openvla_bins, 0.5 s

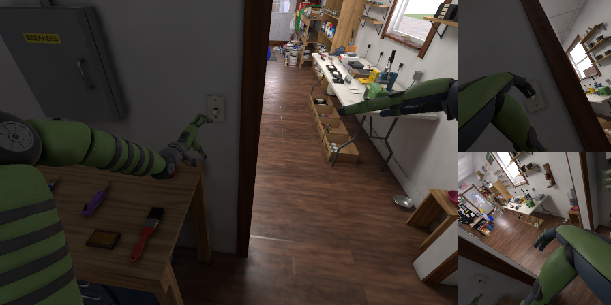R 243 -75 385, -52 1 85, 85 -13 52, 118, tips 15 -28 141, 23 110 144, 6 110 144. L -87 -53 859, 40 4 91, -11 99 0, 118, tips 15 28 141, 23 -110 144, 6 -110 144. Camera 1630, 0 -80 -60

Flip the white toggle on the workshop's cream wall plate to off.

128 128 128 128 128 128 255 128 128 128 128 128 128 128 128 128 124 137 102 128 128 128 255 128 128 128 128 128 128 128 128 128
